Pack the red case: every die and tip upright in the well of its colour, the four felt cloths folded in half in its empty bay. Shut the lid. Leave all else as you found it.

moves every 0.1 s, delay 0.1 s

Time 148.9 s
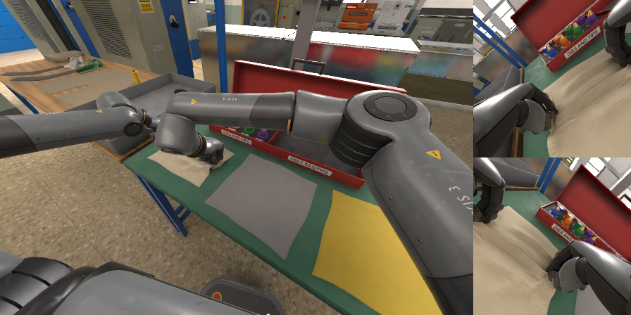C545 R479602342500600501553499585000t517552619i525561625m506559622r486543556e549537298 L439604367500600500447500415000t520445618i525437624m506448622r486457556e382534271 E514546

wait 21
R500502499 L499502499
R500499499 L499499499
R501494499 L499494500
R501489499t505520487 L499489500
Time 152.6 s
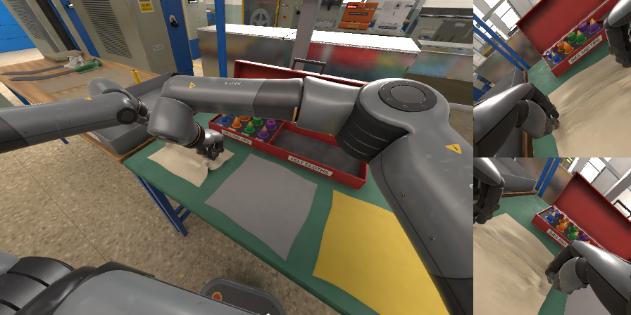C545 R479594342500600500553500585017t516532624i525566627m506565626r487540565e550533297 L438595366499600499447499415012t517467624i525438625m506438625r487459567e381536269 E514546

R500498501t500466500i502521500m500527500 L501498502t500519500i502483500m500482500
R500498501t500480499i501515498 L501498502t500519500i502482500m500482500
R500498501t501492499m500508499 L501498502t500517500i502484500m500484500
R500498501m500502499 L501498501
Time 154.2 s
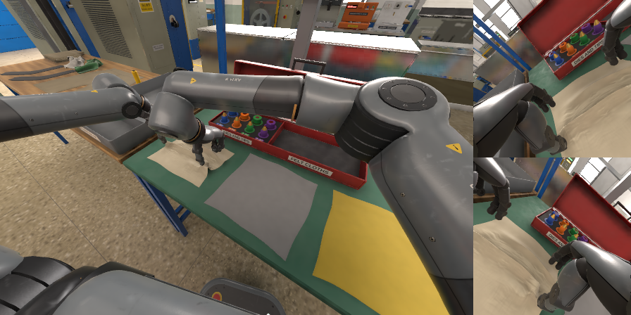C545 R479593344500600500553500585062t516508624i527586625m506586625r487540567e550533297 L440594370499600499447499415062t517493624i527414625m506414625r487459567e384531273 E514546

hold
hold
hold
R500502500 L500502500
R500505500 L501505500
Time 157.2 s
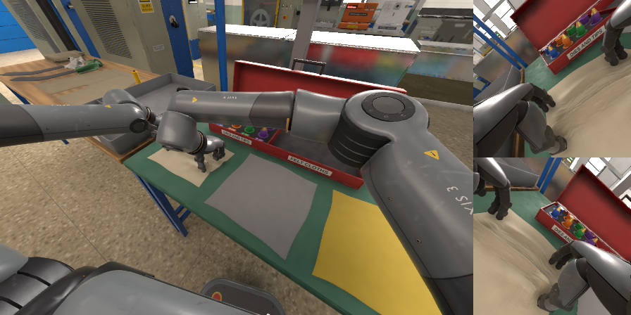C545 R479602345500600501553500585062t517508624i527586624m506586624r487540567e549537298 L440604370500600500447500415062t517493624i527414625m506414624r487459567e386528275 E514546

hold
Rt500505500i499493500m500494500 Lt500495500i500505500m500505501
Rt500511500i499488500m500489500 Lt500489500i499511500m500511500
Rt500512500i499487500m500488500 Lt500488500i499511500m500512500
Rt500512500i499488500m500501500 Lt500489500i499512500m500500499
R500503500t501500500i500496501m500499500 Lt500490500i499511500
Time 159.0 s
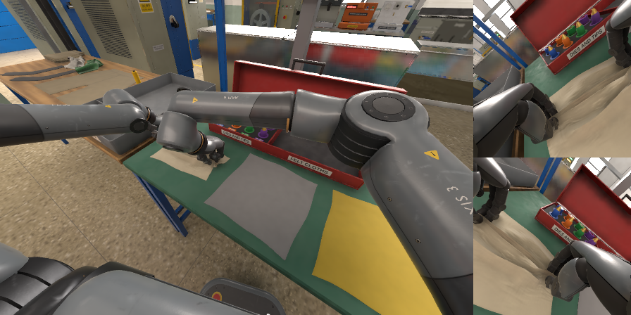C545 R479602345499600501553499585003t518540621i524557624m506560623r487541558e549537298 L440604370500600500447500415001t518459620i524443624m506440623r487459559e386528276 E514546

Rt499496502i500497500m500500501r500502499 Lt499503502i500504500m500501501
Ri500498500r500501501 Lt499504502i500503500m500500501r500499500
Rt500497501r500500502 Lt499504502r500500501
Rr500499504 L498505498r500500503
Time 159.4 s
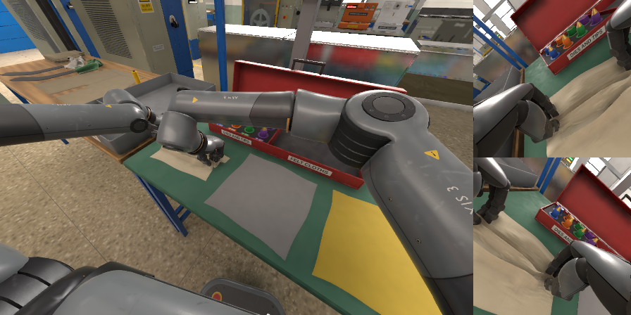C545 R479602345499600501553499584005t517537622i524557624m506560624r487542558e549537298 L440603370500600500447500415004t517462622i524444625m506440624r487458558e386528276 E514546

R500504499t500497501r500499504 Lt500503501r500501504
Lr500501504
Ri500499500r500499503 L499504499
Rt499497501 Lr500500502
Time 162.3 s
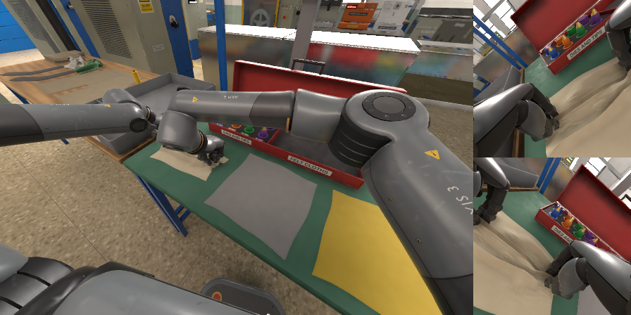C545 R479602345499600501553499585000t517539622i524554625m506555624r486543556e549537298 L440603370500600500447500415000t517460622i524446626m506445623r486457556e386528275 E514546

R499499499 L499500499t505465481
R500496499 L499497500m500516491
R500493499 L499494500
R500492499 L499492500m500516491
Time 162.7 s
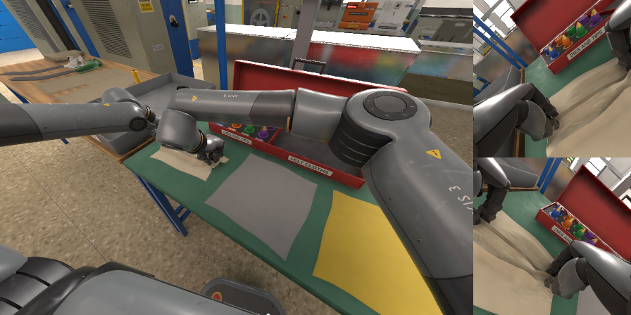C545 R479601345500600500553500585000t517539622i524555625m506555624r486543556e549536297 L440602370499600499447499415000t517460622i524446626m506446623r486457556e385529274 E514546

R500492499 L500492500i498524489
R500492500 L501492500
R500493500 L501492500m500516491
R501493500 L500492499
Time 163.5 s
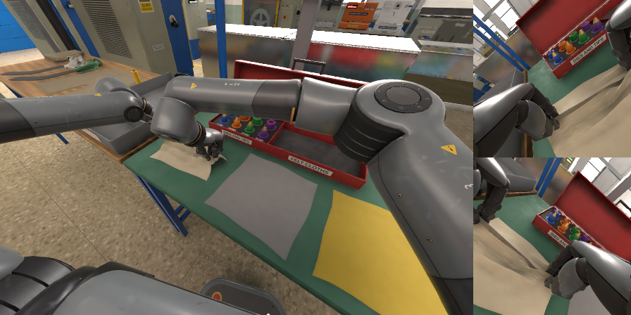C545 R479594344500600500553500585000t517539622i524555625m506555624r486543556e550533297 L440596370499600499447499415000t517461622i524446626m506446623r486457556e384530273 E514546

R500495500 L500495500
R500496500 L500496500
R500497500 L501497500
L501498500
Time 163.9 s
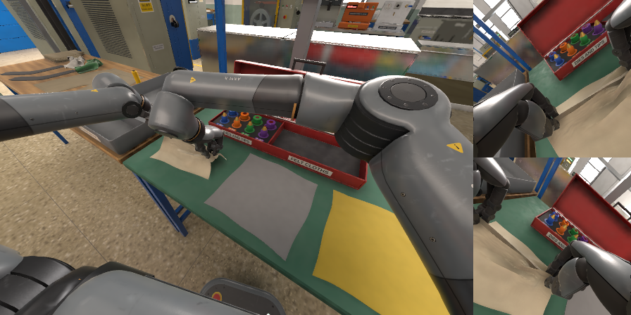C545 R479592344500600500553500585000t517539622i524555625m506555624r486543556e550532296 L440594370499600499447499415000t517461622i524446626m506446623r486457556e384531273 E514546

hold
R501500500
hold
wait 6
R500502499 L500501499
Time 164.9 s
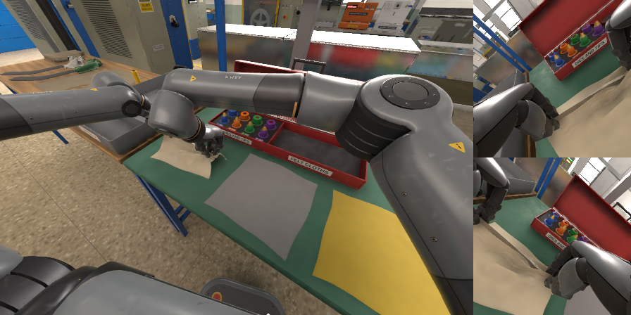C545 R479592345500600500553500585000t517539622i524555625m506555624r486543556e550532296 L440593370499600499447499415000t517461622i524446626m506446623r486457556e384531273 E514546

R500504499 L499503499
R500507499 L499507499
R500509499 L499509499
R499511499 L499511499
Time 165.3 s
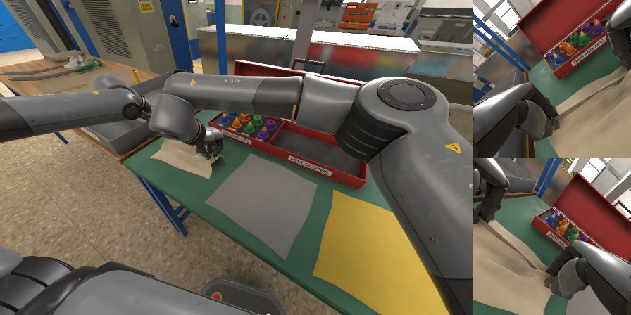C545 R479595344500600500553500585000t517539622i524555625m506555624r486543556e550533297 L440596369499600499447499415000t517461622i524446626m506446623r486457556e384531273 E514546

R499511498 L499511498
R499511498 L499511498
R500511498 L499511498
R500508499 L499509499
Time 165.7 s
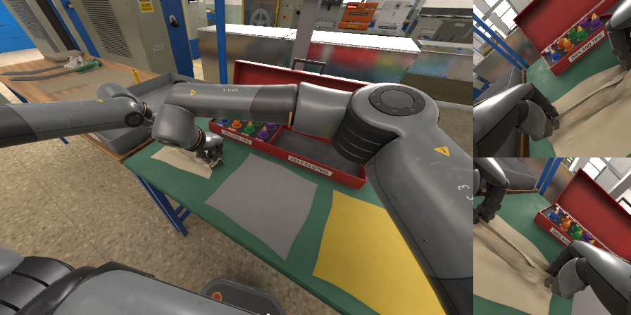C545 R478599344500600500553500585000t517539622i524555625m506555624r486543556e549535297 L439601369499600499447499415000t517461622i524446626m506446623r486457556e384531273 E514546

R500505499 L499506499
R499503500 L499504499
R499503500 L500504499
hold
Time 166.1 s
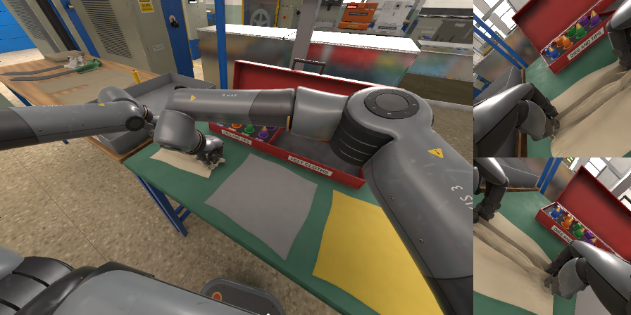C545 R478601343500600500553500585000t517539622i524555625m506555624r486543556e549536297 L439602369500600499447499415000t517460622i524446626m506446623r486457556e384531273 E514546

hold
hold
hold
hold
R501501500 L500501501
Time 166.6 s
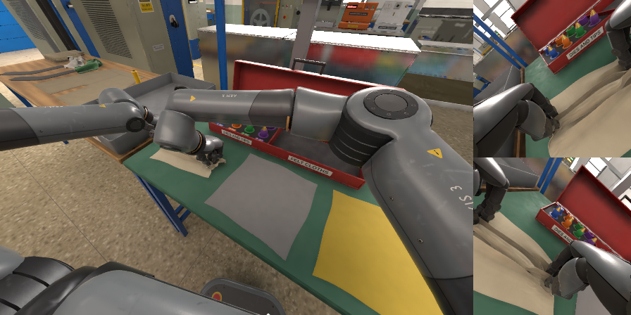C545 R478601343500600500553500585000t517539622i524554625m506555624r486543556e549536297 L439603368499600499447499415000t517460622i524446626m506446623r486457556e384531273 E514546

hold
L500501500
R500502500
L500501500
L500502500
hold
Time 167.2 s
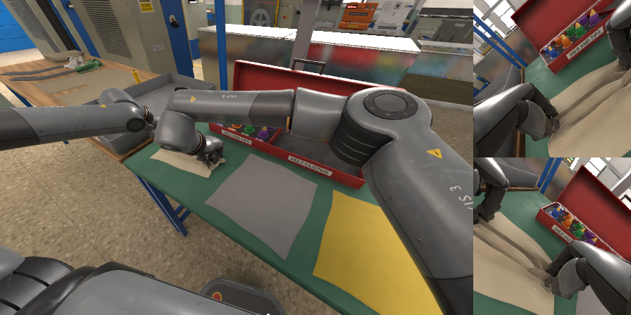C545 R478601344500600501553500585000t517539622i524554625m506555624r486543556e549536297 L439603368500600499447499415000t517460622i524446626m506446623r486457556e384531273 E514546

hold
Li498524489
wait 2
Rt504529487i499483493m500489494r500500501 Lt504471486i499518492m500511494r500500501
Rt500500501i501510502m500513502r500498504 Lt500501501i501490502m500486503r500501504
Rt499463503i503535502m500540503r500500506 Lt500536503i504462502m500460504r500502508
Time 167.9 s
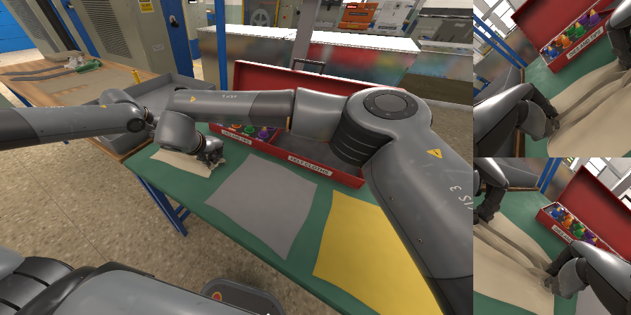C545 R478601343500600500553500585004t517539623i524558626m506561625r487542559e549536297 L439603368499600499447499415002t517460623i524444626m506440625r487458559e384531273 E514546

Rt500451500i505549498m500546502r500498508 Lt500549500i505448497m500455502r500500507
Rt500454497i505547494m500536499r500498507 Lt500550497i505447494m500463500r500500506
Rt500474495i503529493m500529495r500499504 Lt500527495i504464489m500468494r500501503
Rt500490497i501509497m500521494r500500502 Li501489496m500475493
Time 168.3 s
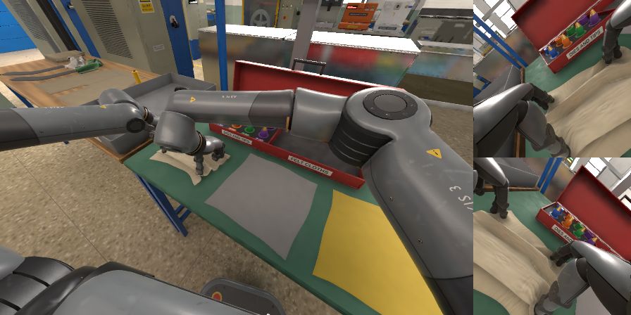C545 R478602343500600500553500585096t517489622i529610622m506608624r487540566e549536297 L439603368500600499447499415096t517512622i530387621m506393625r487459566e384531273 E514546

Ri500499500m500510497 Lt500502500i500502501m500480494r500501501
Rt500499500i500496502m500497501 L500499500m500500501
Rm500493502 Lm500509503
Rm500494502 Li500502501m500511503
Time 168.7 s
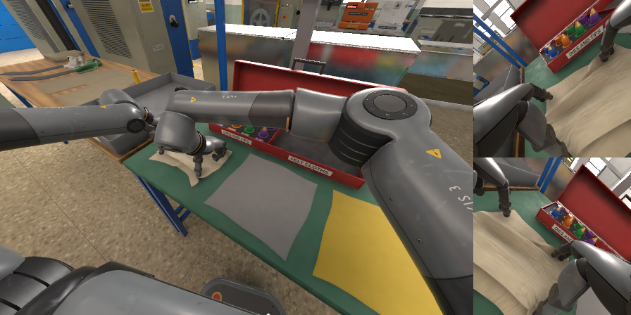C545 R478602343500600500553500585096t517487622i529607623m506609624r487541567e549536297 L439603368499600499447499415096t517513622i529393623m506389623r487460567e384531273 E514546

Rm500497501
Lm500502501
R500501500 L500501500
R500502500
R500502500 L500502500
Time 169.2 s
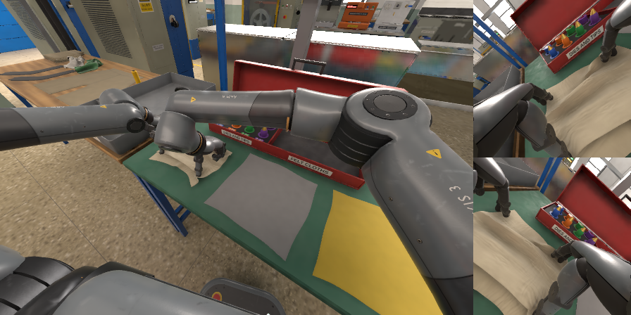C545 R478602343500600500553500585096t517487622i529606623m506607625r487541567e549536297 L439603369499600499447499415096t517513622i529394623m506392625r487460567e384530273 E514546

R500502500 L500502500m500501500
L500502500
R500502500
hold
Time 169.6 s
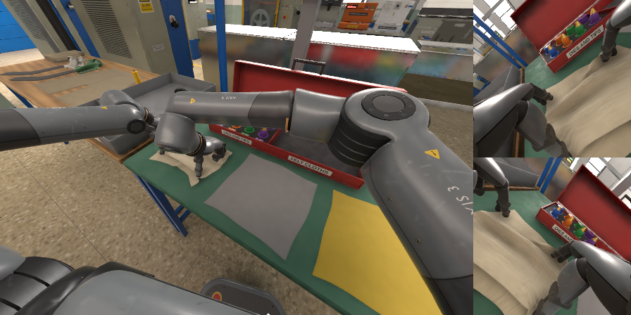C545 R478602344500600501553499585096t517487622i529606623m506608624r487541567e548536297 L439604369500600500447499415096t517513622i529394623m506392624r487460567e384530274 E514546

L500502499
hold
R500502500m500499500 L500502500m500502501
hold
hold
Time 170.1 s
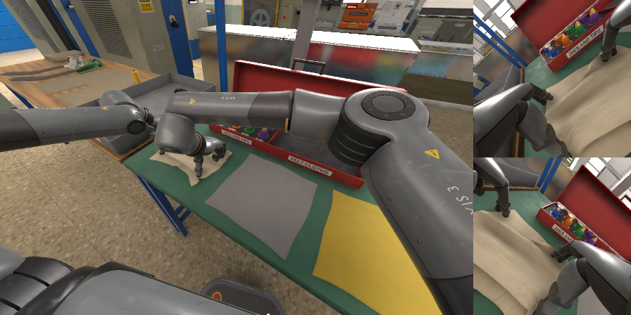C545 R478602344500600501553499585096t517487622i529606623m506608624r487541567e548536297 L439604369500600500447500415096t517513622i529394623m506392625r487460567e384530274 E514546

Rm500498501 Lm500502501
R500502500
Lm500503500
Lt499500500
hold
Lm500503501
Rm500498501
hold
hold
Rm500497501
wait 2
Lt500499500
hold
R500502500 Lm500504501
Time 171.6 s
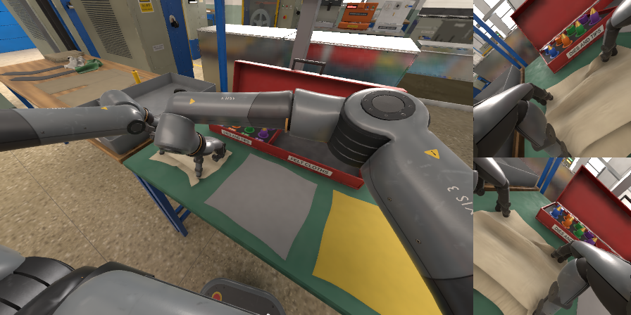C545 R478602344500600501553499585096t517487622i529606623m506607625r487541567e548536297 L439604369500600500447500415096t517513622i529394623m506393624r487460567e384530274 E514546

L500503499
hold
L500502499
hold
Lt501500500
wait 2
L500503499
Lt500500499
Lt500501499
Lt500502498
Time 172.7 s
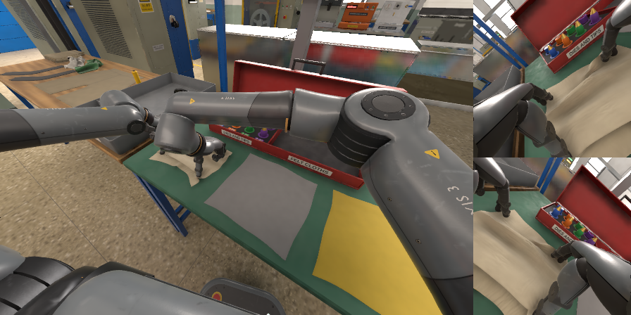C545 R478602344500600501553499585096t517487622i529606623m506607625r487541567e548536297 L439604369500600500447500415096t517513621i529394623m506393625r487460567e384531273 E514546

Rm500497500 Lt500501501
Lt500499501
L500502499
R500499500 L500499499
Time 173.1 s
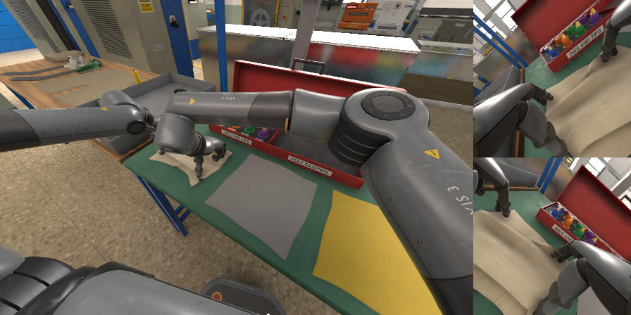C545 R478602344500600501553499585096t517487622i529606623m506607624r487541567e548536297 L439604369500600500447500415096t517513621i529394623m506393625r487460567e384531273 E514546

R500495500 L500496499
R500488499 L500489499
R499483497m500501500 L499483498m500499500
R498485495502500499500m500502500 L497484495502500499500m500497499
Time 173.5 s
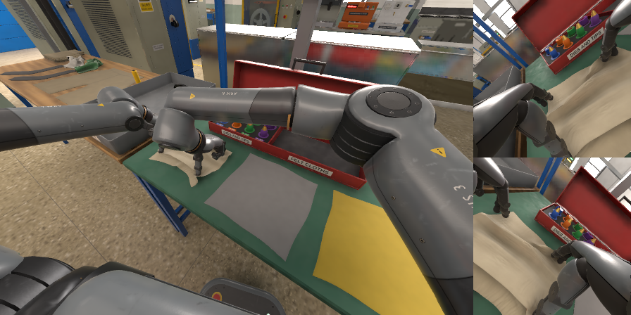C545 R478597343500600501553500585096t517487622i529606623m506605625r487541567e549534297 L439599368500600500447500415096t517513621i529394623m506396625r487460567e382533272 E514546

R497490493505500497500 L494489493505500497500
R496493491507500496500 L492493492506500496500
R495495490507500495500m500501500 L492496491507500496500
R496497490507500495500 L493497491507500496500
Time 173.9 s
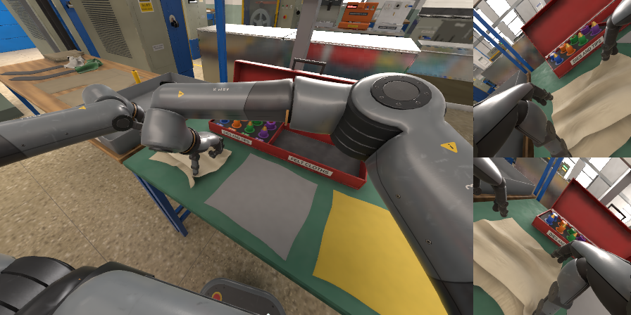C545 R477594340505599509553490584096t517487622i529606623m506607625r487541567e546530296 L436596365505600508448509415096t517513621i529394623m506393624r487460567e377546263 E514546

R496498491507500496500 L493498491507500496500
R496503492506500497500 L493503492506500496500
R497508493504500497500 L494508493504500497500
R498510496 L497510497
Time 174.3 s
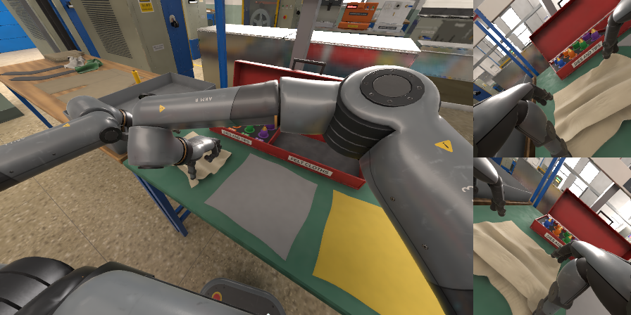C545 R475596336511598518552479583096t517487622i529606623m506607625r487541567e542529295 L434597362510598517449520417096t517513621i529394623m506393624r487460567e375556255 E514546

R499509499 L500510499
R501507500 L501507500
R501504500 L500504500
hold
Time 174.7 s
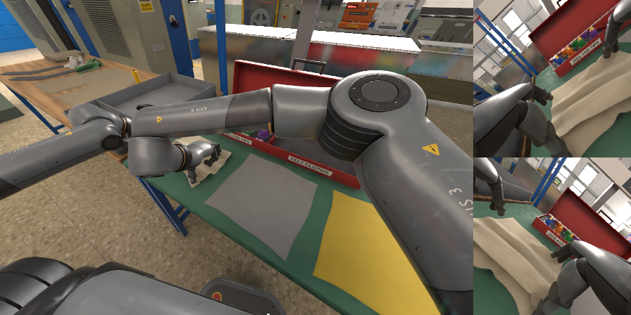C545 R475598336511598518552479583096t517487622i529606623m506607625r487541567e540531295 L433600362510598517449520417096t517513621i529394623m506393624r487460567e375556254 E514546

hold
hold
R500501500
L501501500
R500502500 L501502500
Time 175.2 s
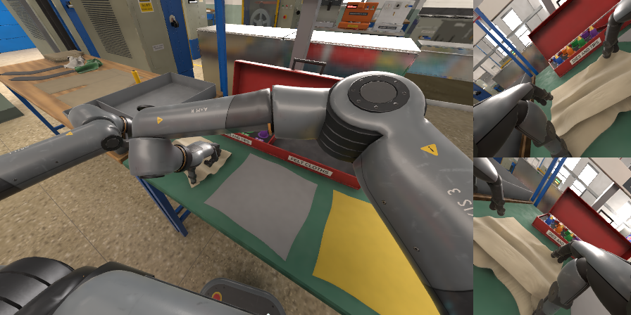C545 R475599336511598518552479583096t517487622i529606623m506607625r487541567e540531295 L434600362510598517449520417096t517513621i529394623m506393624r487460567e375556255 E514546

L500502500
R501502500 L500502500
R501502500 L500502500
L501502500
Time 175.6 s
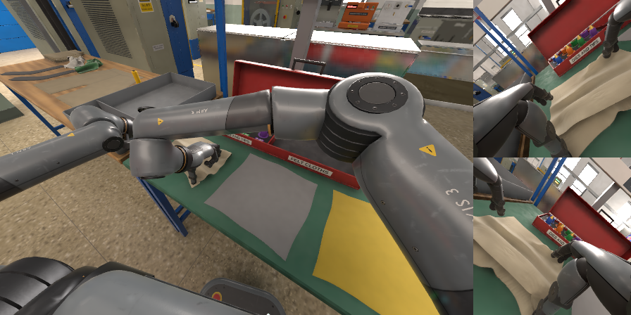C545 R475599337511598518552479583096t517487622i529606623m506607625r487541567e540531295 L434601362510598517448520417096t517513621i529394623m506393624r487460567e375556255 E514546

R500502501
L500502501
hold
hold
